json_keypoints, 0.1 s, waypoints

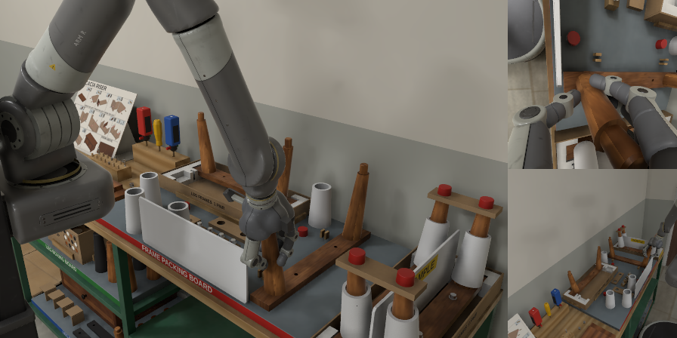R 418 -262 931, 32 19 -93, 93 10 34, 35, tips 0 -29 175, 30 4 175, 0 29 178, -30 -1 174. Base. Camera -206 -923 1515, 60 70 -39, 75 -66 0
{"arm": {"points": [379.8, -284.4, 1042.9, 392.4, -264.2, 922.1, 443.7, -258.9, 940.8], "thumb": [0.0, -29.4, 175.2], "index": [30.3, 4.2, 175.1], "middle": [0.0, 28.8, 178.2], "ring": [-30.3, -0.6, 174.5]}, "base": [0.0, 0.0, 0.000]}

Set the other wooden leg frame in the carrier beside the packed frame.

{"arm": {"points": [371.7, -285.6, 1050.0, 399.5, -263.5, 933.7, 435.7, -259.8, 949.9], "thumb": [0.0, -8.5, 167.4], "index": [30.3, 1.4, 174.7], "middle": [0.0, 11.6, 173.3], "ring": [-30.3, -5.8, 172.4]}, "base": [-0.2, 0.0, 0.000]}
